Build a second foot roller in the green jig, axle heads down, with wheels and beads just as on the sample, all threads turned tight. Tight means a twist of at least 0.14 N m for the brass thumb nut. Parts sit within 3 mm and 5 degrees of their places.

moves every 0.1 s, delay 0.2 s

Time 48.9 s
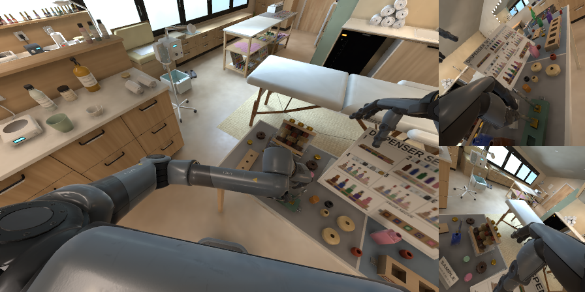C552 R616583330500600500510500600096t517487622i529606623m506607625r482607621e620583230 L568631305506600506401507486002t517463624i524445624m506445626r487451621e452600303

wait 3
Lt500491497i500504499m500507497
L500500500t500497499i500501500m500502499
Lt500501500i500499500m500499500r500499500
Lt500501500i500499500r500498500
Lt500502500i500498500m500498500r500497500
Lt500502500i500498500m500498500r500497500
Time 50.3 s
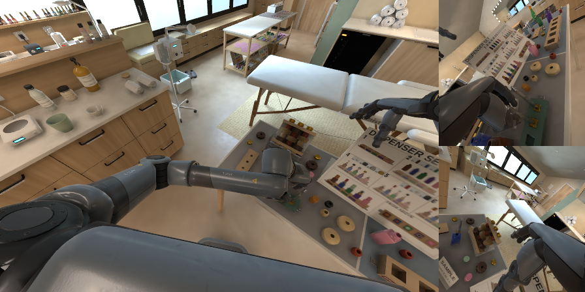C552 R616583330500600500510500600096t517487622i529606623m506607625r482607621e620583230 L568632305506600506401507486024t517473624i525433624m506433624r486438621e452600303

Li500501500
L500499500
L500493500
L500484500
L500471500
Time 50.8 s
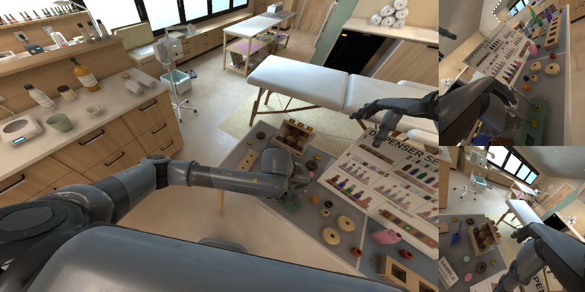C552 R616583330500600500510500600096t517487622i529606623m506607625r482607621e620583230 L568629305506600506401507486026t517475624i525432624m506432624r485431621e452600303

L500461502500499500500t500503500i500497500m500497500r500497500
L499463508500494500500
L499469516500487501500r500498500
L498474521499483501500
L498477523499482501500e508490506
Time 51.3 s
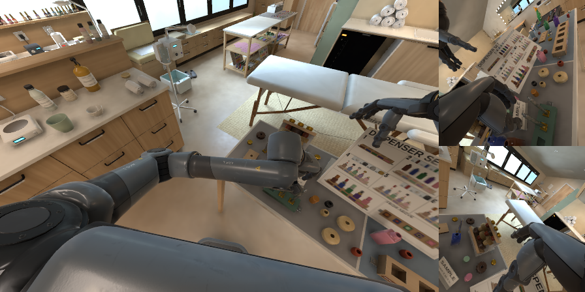C552 R616583330500600500510500600096t517487622i529606623m506607625r482607621e620583230 L567611310505600507404506473032t517477624i526429624m506429625r485429621e456595307

L497479523500482501500e506481513
L497478524500481500500e506479514
L497479524499481500500e507481511
L498480523499482500500e507477512
L498483523500482500500e508480510
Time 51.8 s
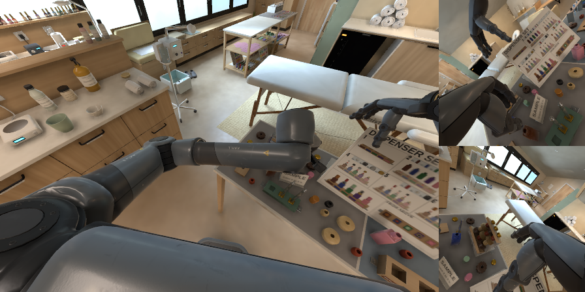C552 R616583330500600500510500600096t517487622i529606623m506607625r482607621e620583230 L566601321502600506417505444032t517478624i526429624m506429625r485429621e459586313

L497486524500481500500e509486506
L497490523499481500500e507482507
L497493523499482500500e507481507
L497497524500481500500e507484505
L497500524500481500500e507483505
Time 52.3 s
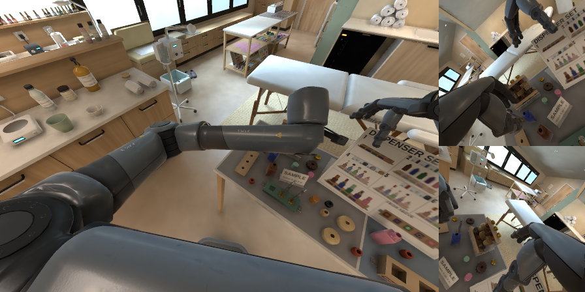C552 R616583330500600500510500600096t517487622i529606623m506607625r482607621e620583230 L565594334500600504442504419032t517478624i526429624m506429625r485429621e463576317

L497503524500482500500e507487503
L497507524499482500500e507488502
L497511523499482499500e508488502
L497513524500481499500e509494499
L497516523500481500500e512500496
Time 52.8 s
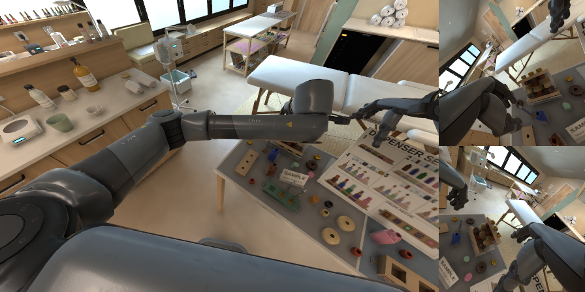C552 R616583330500600500510500600096t517487622i529606623m506607625r482607621e620584230 L563597347500600502474502403032t517478624i526429624m506429625r485429621e467568319

L497518523500482500500
L497519523500482499500
L497519523500481499500
L496520523500481499500
L496520522500483499500
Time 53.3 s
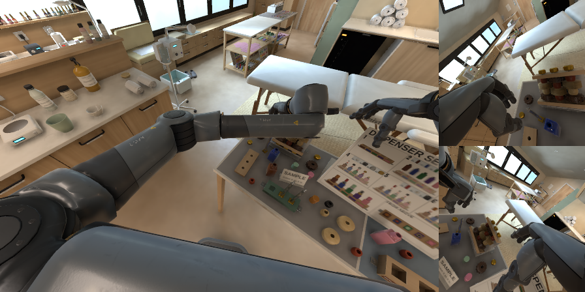C552 R616583330500600500510500600096t517487622i529606623m506607625r482607621e620583230 L562606360500600501510501401032t517478624i526429624m506429625r485429621e475569315

L498521515500489499500
L500521507501495500500
L499514502501498500500
hold
hold
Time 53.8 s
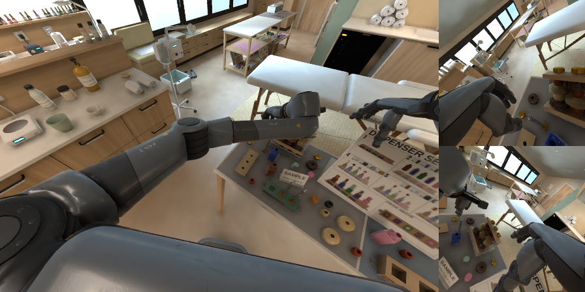C552 R616583330500600500510500600096t517487622i529606623m506607625r482607621e620583230 L561617367500600501529501404032t517478624i526429624m506429625r485429621e482571311

hold
hold
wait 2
L502504500e503496500
L505509500e506495499
L507515500e509495497
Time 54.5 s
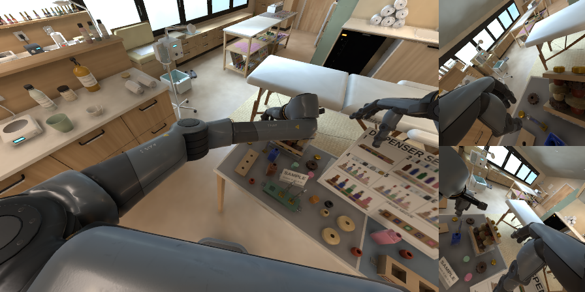C552 R616583330500600500510500600096t517487622i529606623m506607625r482607621e620583230 L561617367501600501529501404032t517478624i526429624m506429625r485429621e482571311

L507520500e510496496
L505522500e508497496
L502522500e505499497
L500520500e503499498
L499518500e503499499
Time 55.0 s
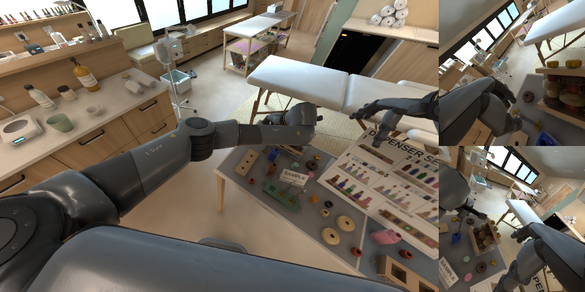C552 R616583330500600500510500600096t517487622i529606623m506607625r482607621e620584230 L564628367500600501529501404032t517478624i526429624m506429625r485429621e486569309

L499513500e502499499
L500508500499500500500e502498498
hold
hold
hold
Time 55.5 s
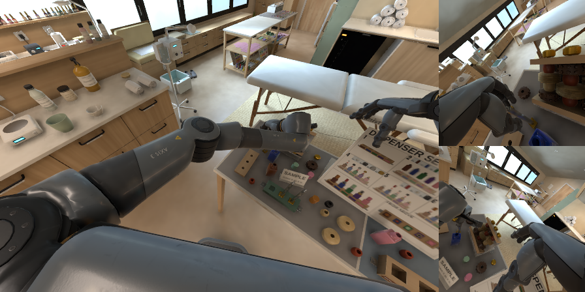C552 R616583330500600500510500600096t517487622i529606623m506607625r482607621e620583230 L564635367501600500529500404032t517478624i526429624m506429625r485429621e488568308

Lt500494500i500504500m500505500r500505500
hold
Lt500494500m500505500r500505500
Lt500495500i500504500m500505500r500505500
Lt500496500i500504500m500505500r500505500
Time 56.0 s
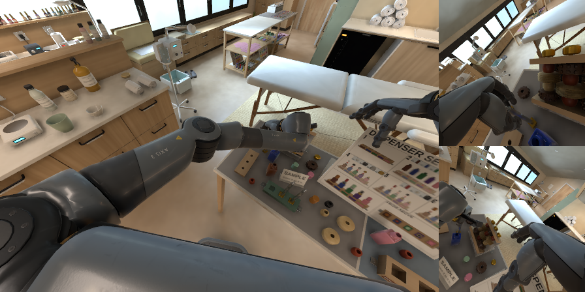C552 R616583330500600500510500600096t517487622i529606623m506607625r482607621e620583230 L564635367501600500529500404023t517472624i525433624m506433625r486433621e488568308

Lt500496500i500504500m500505500r500505500
Lt500495500i500504500m500505500r500505500
Lt499495500i500504500m500505500r500505500
Lt499495500i500504500m500505500r500505500
Lt500495500i500504500m500505500r500505500
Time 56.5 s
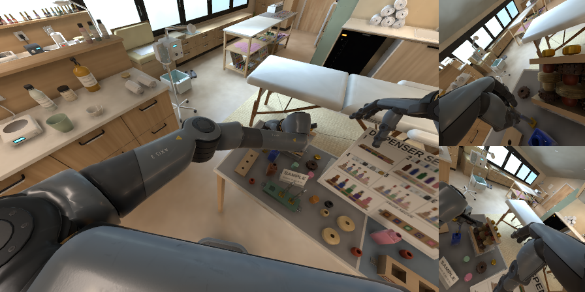C552 R616583330500600500510500600096t517487622i529606623m506607625r482607621e620583230 L564635367501600500529500404010t517466624i525439624m506441625r486441621e488568308

Lt500500499i500504501m500501500r500505500
Lt500500499i500504500r500505500
Li499505500
Lt500497499i500502499m500502499r500503500
Lt501492498i500503499m500503499
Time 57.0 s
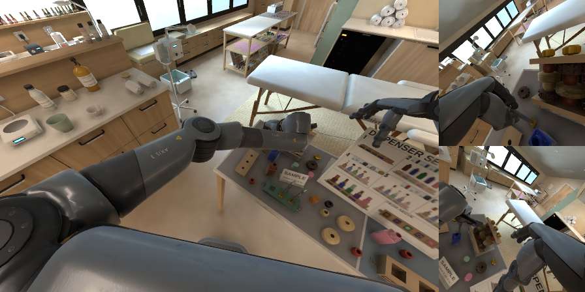C552 R616583330500600500510500600096t517487622i529606623m506607625r482607621e620583230 L564635367501600500529500404006t517466624i524444625m506443625r487448621e488568308

Lt501493499i500501499
hold
Li500502499
hold
hold
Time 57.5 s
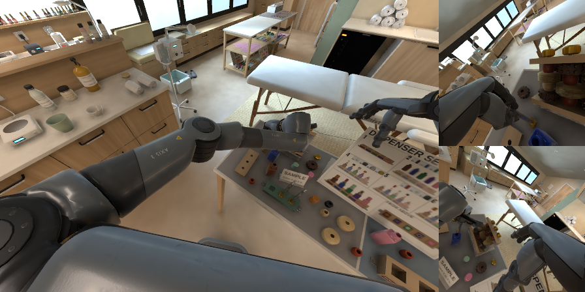C552 R616583330500600500510500600096t517487622i529606623m506607625r482607621e620583230 L564635367501600500529500404004t517464624i524444625m506443625r487450621e488568309

L500495500t501492497i500504498m500504498
L500487500t501491497i500505498e495489505
L499475500m500505498e494481510
L499465501t501491497i500505499e492478510
L500459500t501489497i500506499e493478509
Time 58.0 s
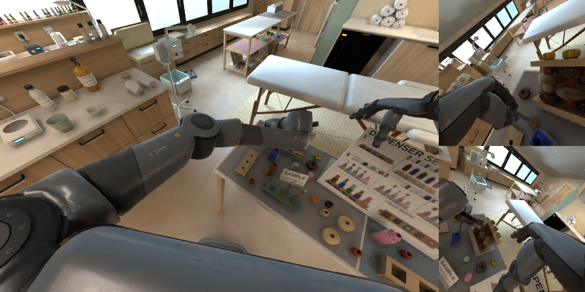C552 R616583330500600500510500600096t517487622i529606623m506607625r482607621e620583230 L564627367501600500529500404003t517463623i524444624m506443625r487450621e486564311

L499459499t501488496i499507498m500506498e493480508
L498461495500501500500m500506497e490481509
L497464491500503500500t501488496
L495469484500506500500
L494475478499509500500
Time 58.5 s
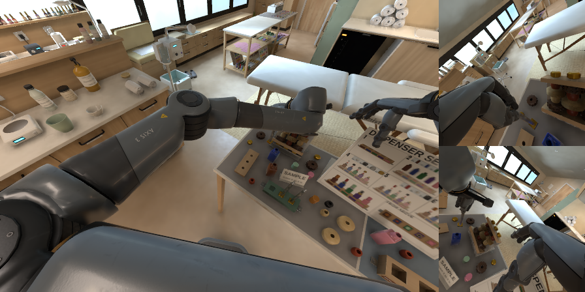C552 R616583330500600500510500600096t517487622i529606623m506607625r482607621e620583230 L563606364501600501525501403002t517462623i524445625m506443625r487450621e481553316

L492480470499512500500
L490485463500514500500e471493510
L488490458499516500500e471495509
L488493455499517501500e475495507
L489495456499518501500
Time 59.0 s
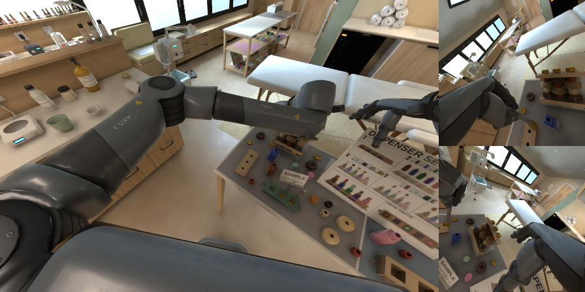C552 R616584330500600500510500600096t517487622i529606623m506607625r482607621e620584230 L559599348502600501503501400002t517462623i524445625m506443625r487450621e466550322

L490497459499518500500
L492500462499518500500
L494504466499518501500
L497508471499518501500
L499510475499518500500
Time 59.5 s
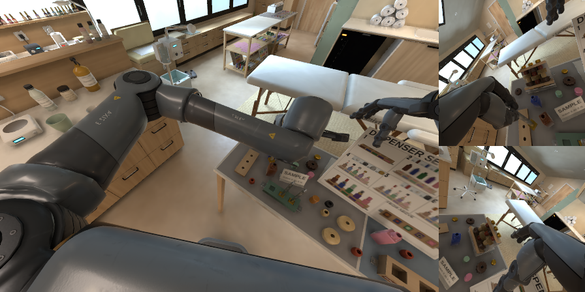C552 R616582330500600500510500600096t517487622i529606623m506607625r482607621e620583230 L554597326501600500469501405002t517462623i524445625m506443625r487450621e456549324

L502513479500518500500
L503517484500518500500
L505520488499518500500
L507523491499518500500
L508525494500518499500
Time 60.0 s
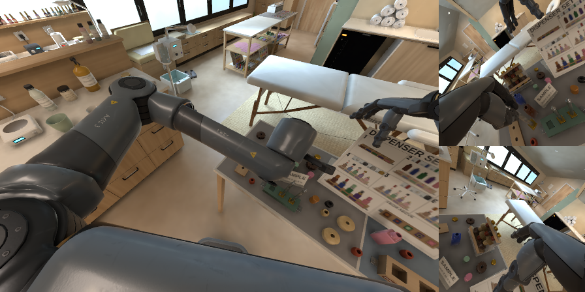C552 R616583330500600500510500600096t517487622i529606623m506607625r482607621e620583230 L555605316501600500439500421002t517462623i524445625m506443625r487450621e451553324

L508526495500517499500
L509525495500517500500
L508525495500516500500
L505525496500511500500
L502523498500505499500
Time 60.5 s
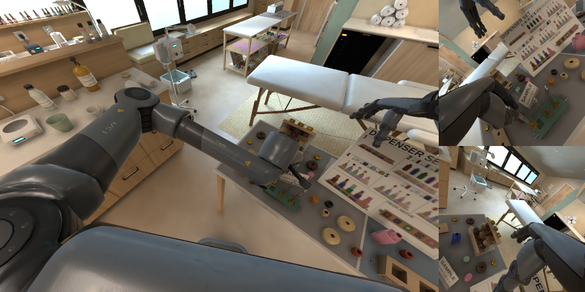C552 R616583330500600500510500600096t517487622i529606623m506607625r482607621e620583230 L559619313500600500416500445002t517462623i524445625m506443625r487450621e451559324

L501514500500502499500
L500504500
hold
hold
hold
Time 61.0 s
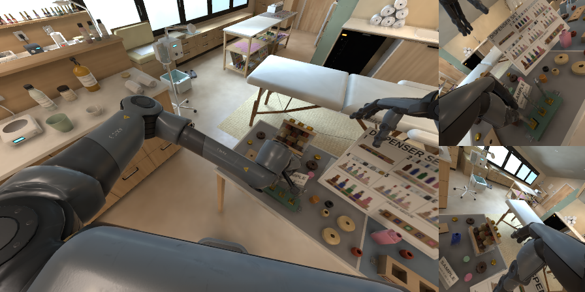C552 R616583330500600500510500600096t517487622i529606623m506607625r482607621e620583230 L560626312501600500414501450002t517462623i524445625m506443625r487450621e451563323

hold
hold
hold
hold
hold
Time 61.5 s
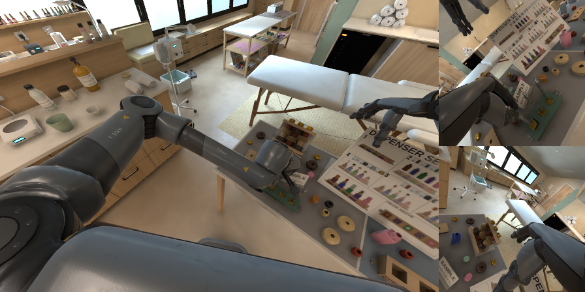C552 R616583330500600500510500600096t517487622i529606623m506607625r482607621e620583230 L560626312501600500414501450002t517462623i524445625m506443625r487450621e451563323

hold
L500501499500501499500
L499503498501502498500
L499504498502503497500
L499505498503504497500
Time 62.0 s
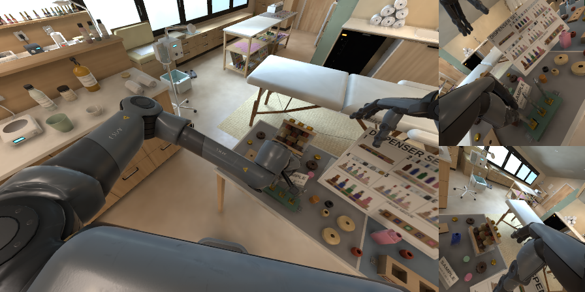C552 R616583330500600500510500600096t517487622i529606623m506607625r482607621e620583230 L560627312503600501413503451002t517462623i524445625m506443625r487450621e450564323

L500507499
L500507499501501499500e500503499
L500506499500500499500e501502499
L500505500
L500504500
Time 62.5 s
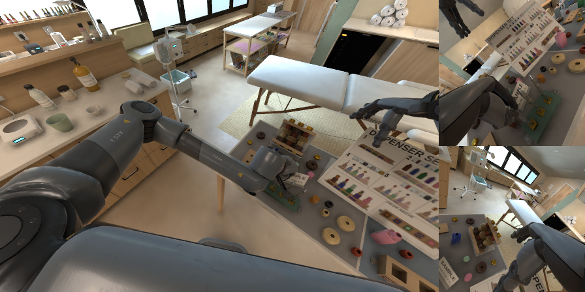C552 R616583330500600500510500600096t517487622i529606623m506607625r482607621e620583230 L560631312506600503412507454002t517462623i524445625m506443625r487450621e449567322

hold
Lt500488496m500506497
hold
hold
L499500500t500494498i500503499m500503499
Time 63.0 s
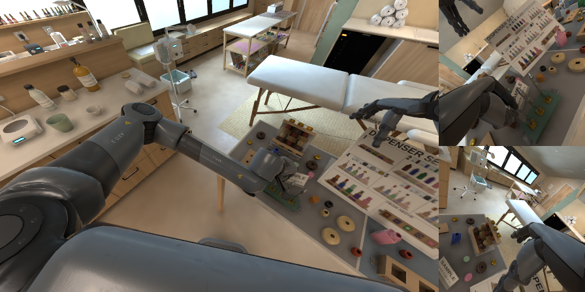C552 R616583330500600500510500600096t517487622i529606623m506607625r482607621e620583230 L560632312506600503411507454002t516462623i524445625m506443625r487450621e449568322

Lt501500500i500499500m500501500
Lt500501500m500499500r500499500
L500500499t500502500i500498500m500498500r500498500
Lt500502500i500498500r500497500
Lt500503500i500497500m500497500r500496500
Lt500508500i501491500m500492499r499489500
Lt500509500i501490500m500491499r499484500
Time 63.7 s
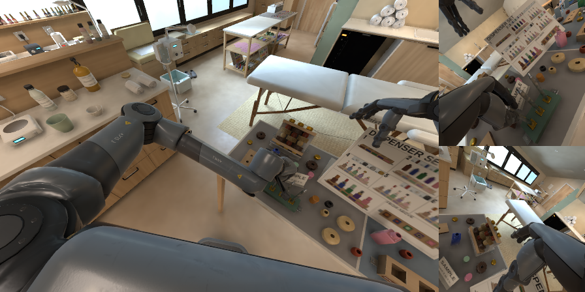C552 R616583330500600500510500600096t517487622i529606623m506607625r482607621e620583230 L560632312506600503411507454007t516465624i524442625m506441625r487448621e449568322

Lr499487500
Lm500497500
hold
hold
L500496500
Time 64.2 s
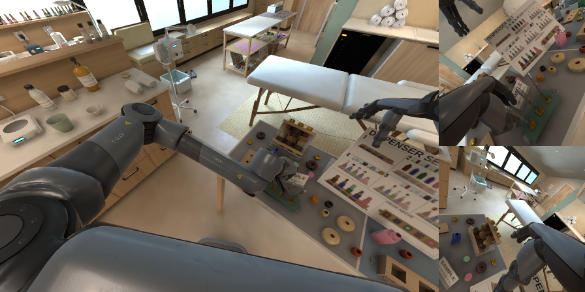C552 R616583330500600500510500600096t517487622i529606623m506607625r482607621e620583230 L560632312506600503411507454026t516474624i525432625m506432625r486432621e449568322

L500490500
L500480500
L500469501
L500468501e499477505
L500475500e500483503
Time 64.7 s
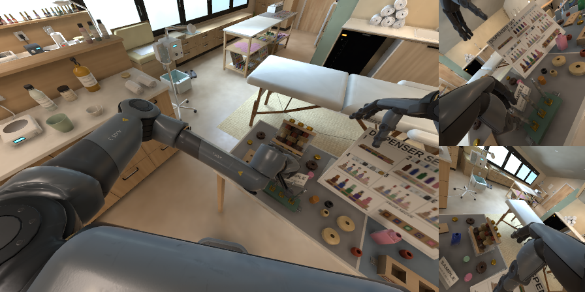C552 R616583330500600500510500600096t517487622i529606623m506607625r482607621e620583230 L560621312506600503411507454026t516475624i525432625m506432625r485431621e448563323

L500486499e499490502
L500494500e500495501
Le500500500
hold
hold
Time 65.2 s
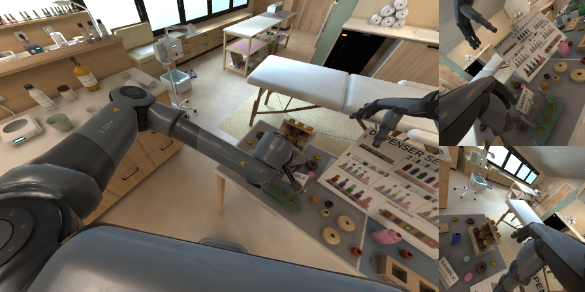C552 R616583330500600500510500600096t517487622i529606623m506607625r482607621e620583230 L560616312506600503411507454026t516475624i525432625m506432625r485431621e448558324

Re503494496
Re508483490
Re510477487
Re510473485
R500500499e509471485
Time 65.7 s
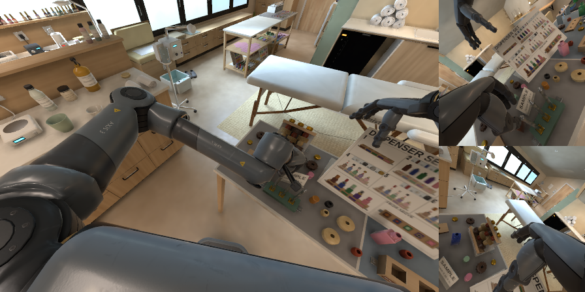C552 R616583330500600500510500600096t517487622i529606623m506607625r482607621e623577227 L560616312506600503411507454026t516475624i525432625m506432625r485431621e448558324

Re505482491
hold
hold
hold
R494502503500498500500t500503501i500497501m500496500r500496500 L495498505500499500500
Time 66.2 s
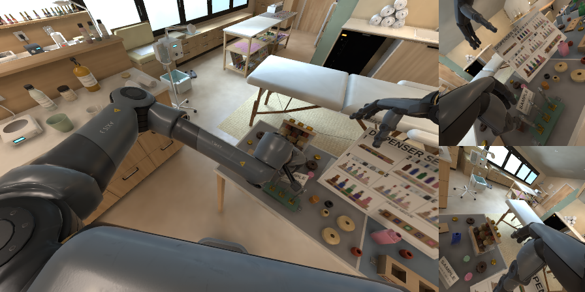C552 R616583330500600500510500600096t517487622i529606623m506607625r482607621e625569223 L560616312506600503411507454026t516475624i525432625m506432625r485431621e448558324

R487504506500495501500t500509502i499491501m500490500r501491500 L488496511500498500500
R477507511500490501500t500511502i499489501m500488500r501488500 L478493520500497500500
R468511515500486502500t500507501i499494500m500495500r500495500 L470490529500495500500
R462513518500484502500t500504500i500496500m500495500r500495500 L465488533499494501500e466483497
R461514519500483502500t500503500 L463488535499494501500e463483494
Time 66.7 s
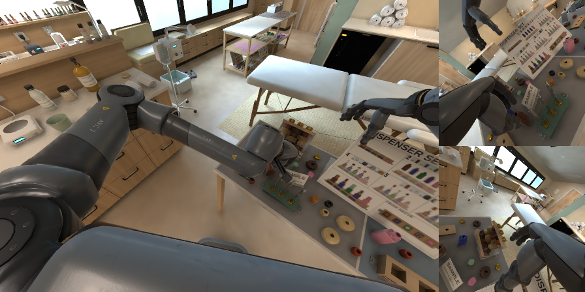C552 R607586334498600500495500600082t517497624i528595625m506596625r483596621e625570228 L551613320506600504414507450026t516475624i525432625m506432625r485431621e438556324

R461516519500483503500t500506501i500495501 L463487535500494501500e466485492
R461518519500483503500t499500500i500499500 L463487535500493501500
R462521518500483503500t500504500i500498500m500498500 L463488535500493500500
R463524518500484503500t500513500i500493500m500495500 L463488535500494500500e470483487
R464527518500485502500t500498500i500501500m500499500 L463487535499494501500
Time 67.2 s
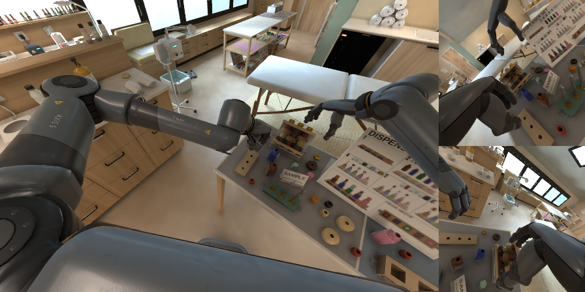C552 R584598346494600497461500592073t517502624i528592625m506593625r483594621e622575242 L529606342505600504421506439026t516475624i525432625m506432625r485431621e419548319

R465529517500484502500t500496499m500501500 L463486536499494501500
R466531516499485502500 L464487535500494501500
R467533516499486502500 L463488534500493501500
R467535516500486502500 L462488533500493501500
R467535516500486501500 L461487530500493500500
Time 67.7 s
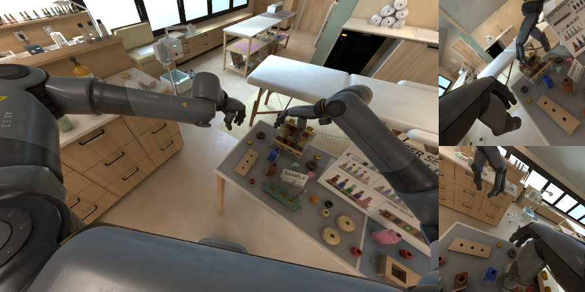C552 R566613354492599493438500579075t517501624i528593625m506593625r483594621e613583257 L511599359503600503428504430026t516475624i525432625m506432625r485431621e406539312

R468535516499486501500 L460488525500493500500e485487485
R470535514499487501500 L458489521500493501500
R476536511500490501500 L457489517499492501500
R483536508500493501500 L457490512499492501500
R491535504 L455490507500492501500
